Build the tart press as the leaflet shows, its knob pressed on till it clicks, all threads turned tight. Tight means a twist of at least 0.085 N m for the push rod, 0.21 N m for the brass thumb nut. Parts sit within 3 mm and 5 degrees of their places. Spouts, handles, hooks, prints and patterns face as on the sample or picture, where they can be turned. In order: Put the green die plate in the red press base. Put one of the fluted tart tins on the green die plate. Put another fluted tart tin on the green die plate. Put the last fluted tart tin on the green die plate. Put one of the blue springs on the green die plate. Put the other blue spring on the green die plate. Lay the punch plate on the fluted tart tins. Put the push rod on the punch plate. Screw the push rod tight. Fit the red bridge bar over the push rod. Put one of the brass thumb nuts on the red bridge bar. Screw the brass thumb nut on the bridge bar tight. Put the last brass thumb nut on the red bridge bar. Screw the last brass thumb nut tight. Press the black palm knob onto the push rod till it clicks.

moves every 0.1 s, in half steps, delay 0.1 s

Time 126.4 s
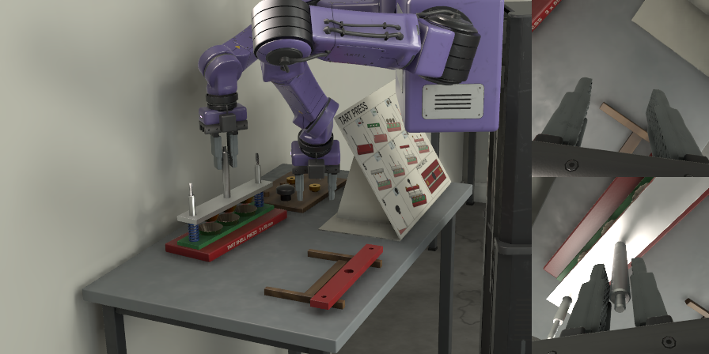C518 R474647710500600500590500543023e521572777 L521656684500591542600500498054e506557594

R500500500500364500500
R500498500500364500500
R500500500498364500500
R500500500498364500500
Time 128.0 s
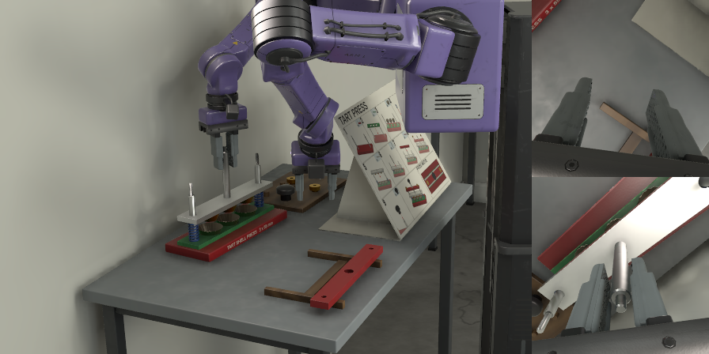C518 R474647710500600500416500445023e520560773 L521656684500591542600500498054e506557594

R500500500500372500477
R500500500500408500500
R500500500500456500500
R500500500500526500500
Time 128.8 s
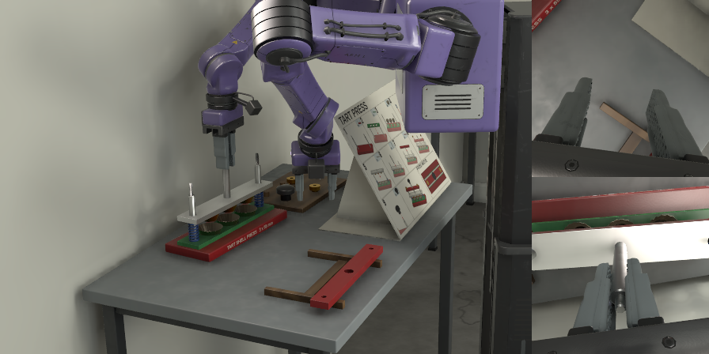C518 R474647710500600500445500416015e520559773 L521656684500591542600500498054e506557594

R500500500500636500500
R500500500500636500500
R500500500500636500500e504522512
R502500500500636500500
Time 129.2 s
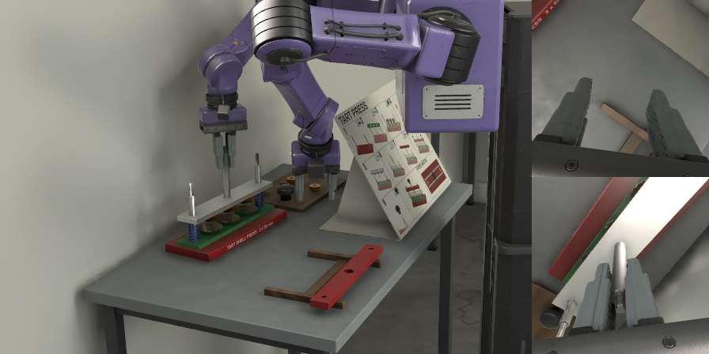C518 R474647710500600500401500483015e520561773 L521656684500591542600500498054e506557594

R502500502500636500500
R502500502498636500500
R502500502498638500500
R502500500498638500500
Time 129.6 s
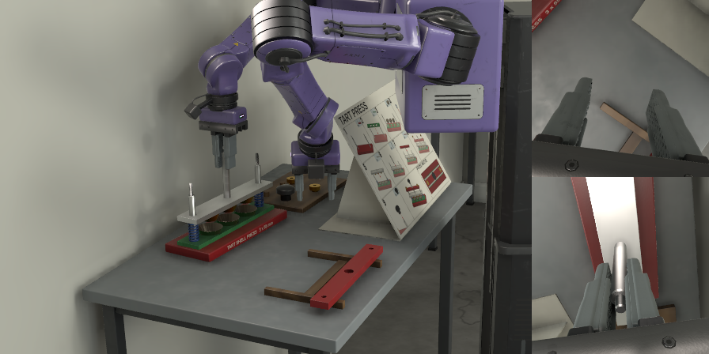C518 R474647710500600500414500552015e520564775 L521656684500591542600500498054e506557594

R502500500498636500500
R502500500498636500500
R502500500498636500500
R502500500498636500500
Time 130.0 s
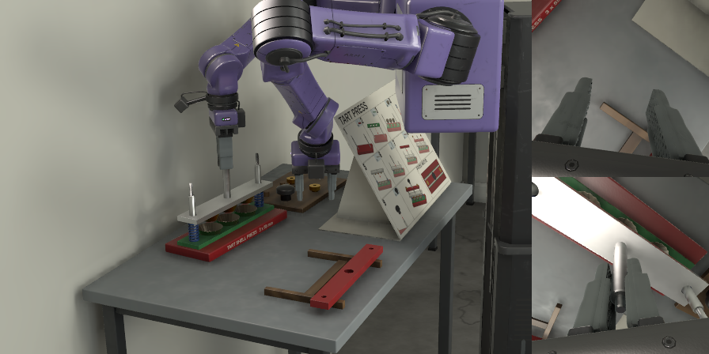C518 R474647710499600500480500598015e520567776 L521656684500591542600500498054e506557594

R502500500498636500500
R500500500498636498500
R500500500498636498500
R500500500498636498500
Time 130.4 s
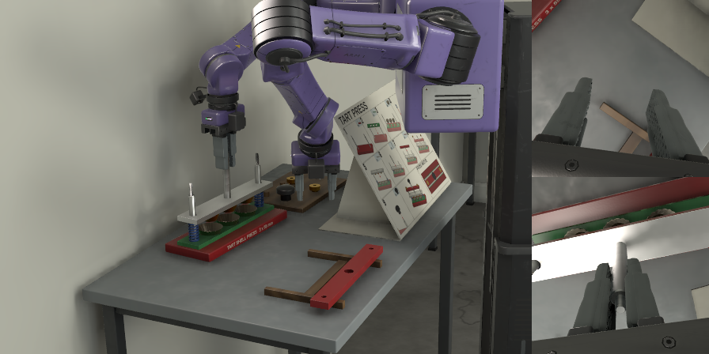C518 R474647710499600501566500575015e521570776 L521656684500591542600500498054e506557594

R502500500500636500500
R502500500500638500500
R502500500500638500500
R500500500500636500500
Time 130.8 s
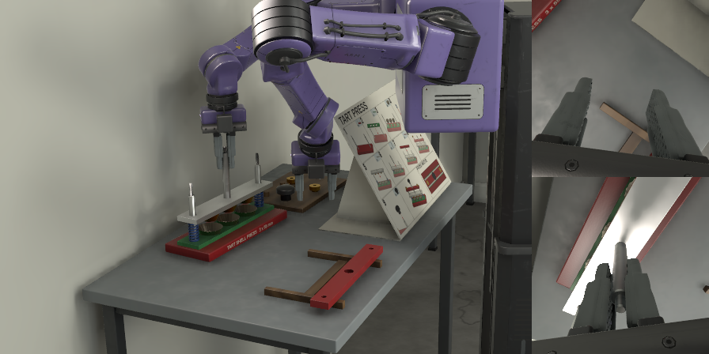C518 R474647710500600500600500503015e521574777 L521656684500591542600500498054e506557594

R500500500500628500500
R500500500500590500500
R500500500500548500500
hold
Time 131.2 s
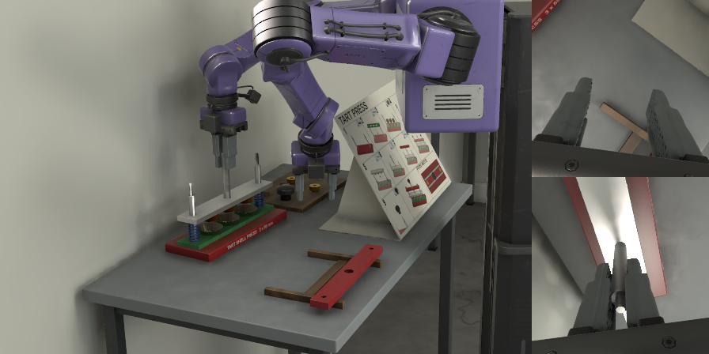C518 R474647710500600500575500434015e522578778 L521656684500591542600500498054e506557594

hold
hold
R500500500500454500510
R500500500500408500508
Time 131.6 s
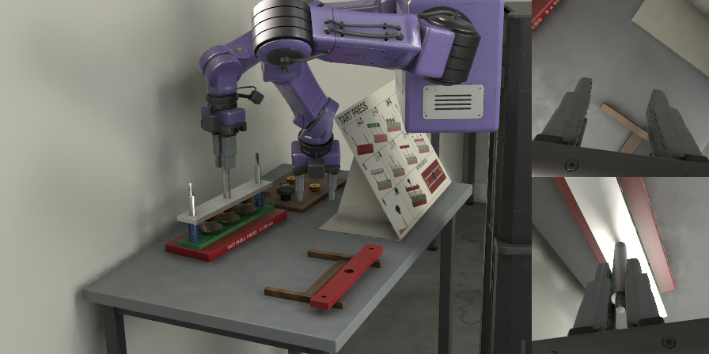C518 R474647710500600500570500429015e522578778 L521656684500591542600500498054e506557594

R500500500500374500500
R500500498500366500500e498484498
R500500498500366500500
R500500500500364500500
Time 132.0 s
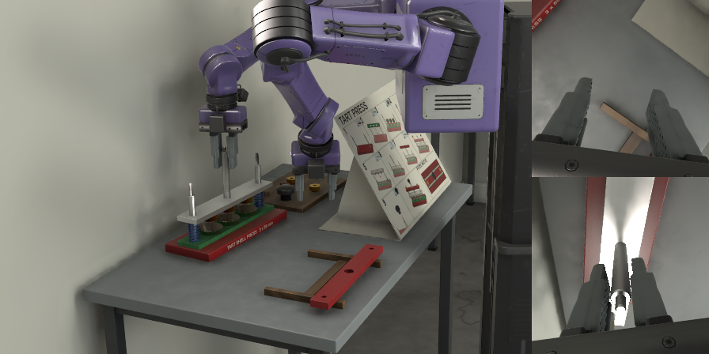C518 R474647710500600500599500484023e522575777 L521656684500591542600500498054e506557594

R500500500500364500500
R502500500500364500500
R500498500500364500500
R500498500500364502500
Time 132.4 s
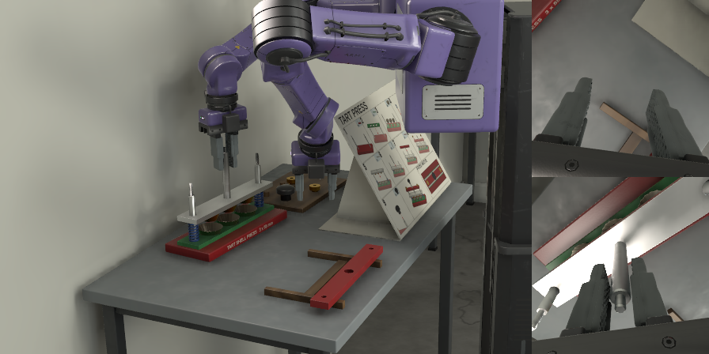C518 R474647710500600500579500561023e521571776 L521656684500591542600500498054e506557594

R500498500500364500500
R502500500500364500500
R500500500500364500500
R500500500498364500500
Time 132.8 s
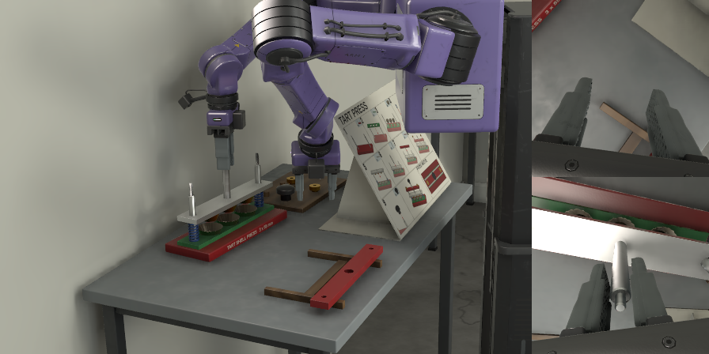C518 R474647710500600500510500600023e520567776 L521656684500591542600500498054e506557594

R500500500500364500500
R500500500500364500500
R500500500500366500500
R500500500500366500500
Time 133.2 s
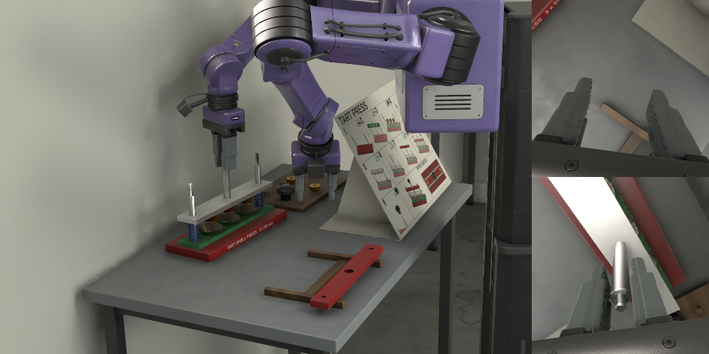C518 R474647710500600500434500575023e520564775 L521656684500591542600500498054e506557594

R500498500500364500500
R500500500500364500500
R500500500500364500500
R500500500500364500500
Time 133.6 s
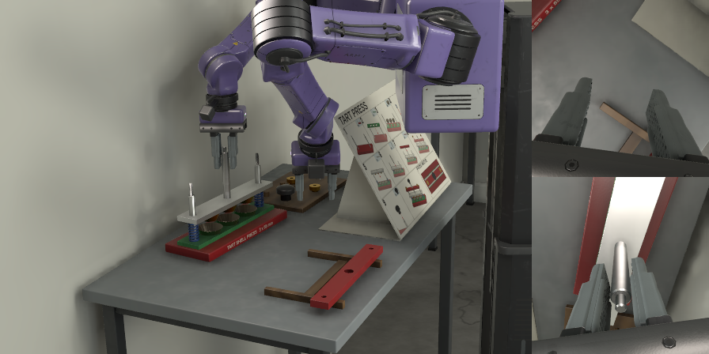C518 R474647710500600500401500513023e520561774 L521656684500591542600500498054e506557594

R502500500500364500500
R500498500500364500500
R500498500500364500500
R500500500500372500477
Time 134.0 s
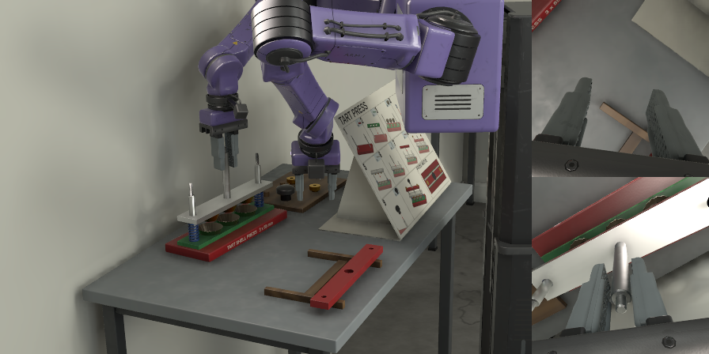C518 R474647710500600500429500429023e520559772 L521656684500591542600500498054e506557594

R500500500500408500500
R500500500500456500500
R500500500500526500500e501508504
R502500500500584500500
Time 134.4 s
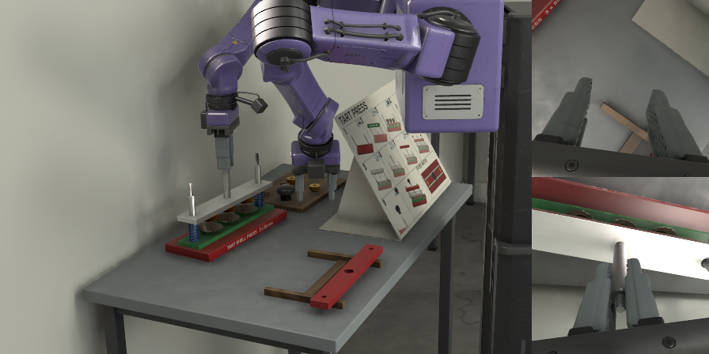C518 R474647710500600500480500402015e520558772 L521656684500591542600500498054e506557594

R500500500500622498500
R500500500500634498500
R500500500500636498500
R502500500500636500500
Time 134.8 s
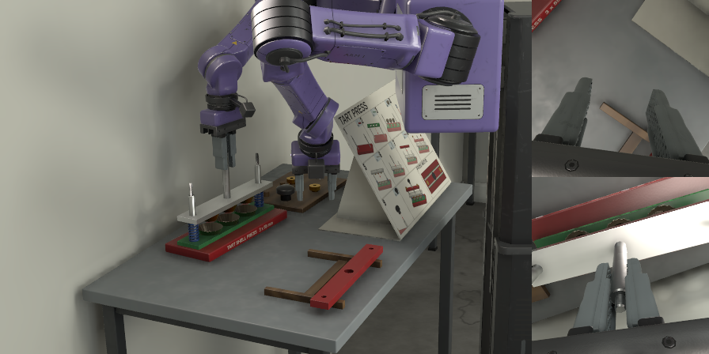C518 R474647710500600500429500429015e520560773 L521656684500591542600500498054e506557594

R502500500500638500500
R502500500500638500500
R502500500500638500500
R502500500500636500500e503518510
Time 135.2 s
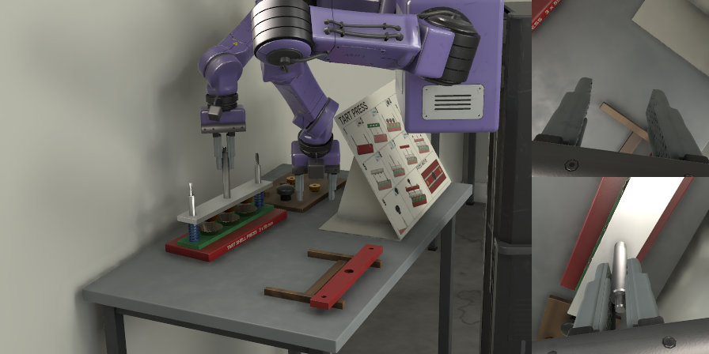C518 R474647710500600500400500504015e520561774 L521656684500591542600500498054e506557594

R500500500498636500500
R500500500498636500500
R500500500498636500500
R500500500498636500500
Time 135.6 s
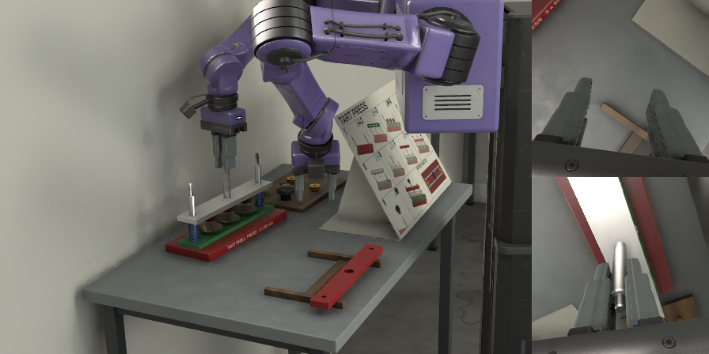C518 R474647710500600500435500576015e520564775 L521656684500591542600500498054e506557594

R502500500498638500500
R502500500500638500500
R502500500500636500500
R500500500500636500500
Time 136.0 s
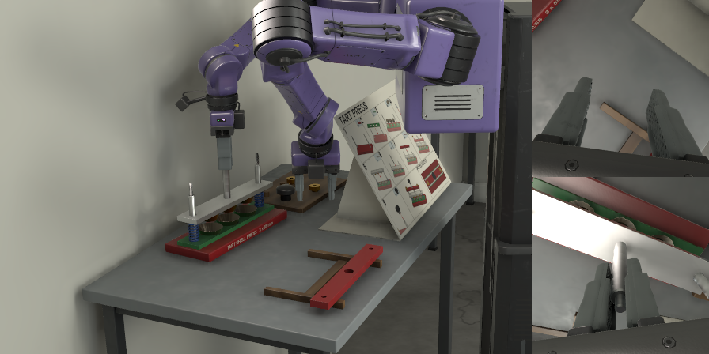C518 R474647710500600500512500599015e520567776 L521656684500591542600500498054e506557594

R500500500500636500500e503526508
R500500500500638500500
R500500500500638500500
R500500500500636500500
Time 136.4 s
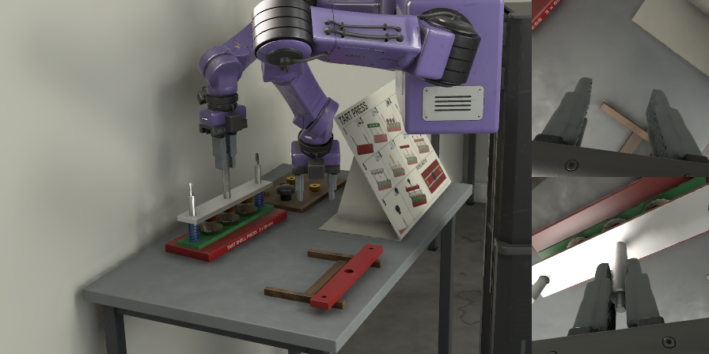C518 R474647710500600500580500559015e521571776 L521656684500591542600500498054e506557594

R500500500500636500500
R502500500500628500500
R500500500500592500500
R500500500500548500500
